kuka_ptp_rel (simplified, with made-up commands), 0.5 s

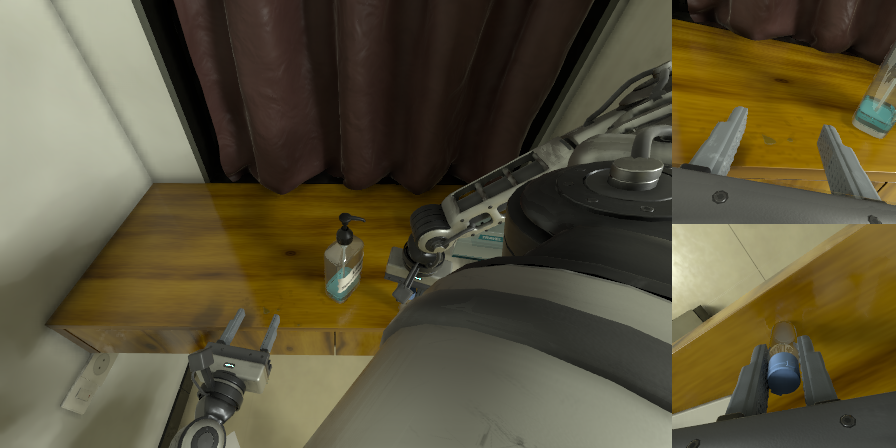R joints 71 98 -123 128 -126 49 110, 190 -391 810, 0 0 -100, 93 38 0, 24. L joints 35 14 -95 80 98 25 125, 383 -150 812, 52 -84 -17, -85 -53 0, 62. Torso joints 463. Base. Head -48 45. Camera 94 -60 1338, 47 -52 -71, -74 -67 0

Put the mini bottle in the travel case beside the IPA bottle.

R: PTP_REL {A1 3.51, A2 11.72, A3 3.42, A4 3.74, A5 6.90, A6 5.07, A7 -7.43}
R: GRIP(18.2)
L: PTP_REL {A1 -0.04, A2 -0.09, A3 -0.10, A4 -0.28, A5 -0.43, A6 0.09, A7 0.45}
SET_torso({t1 1.2})
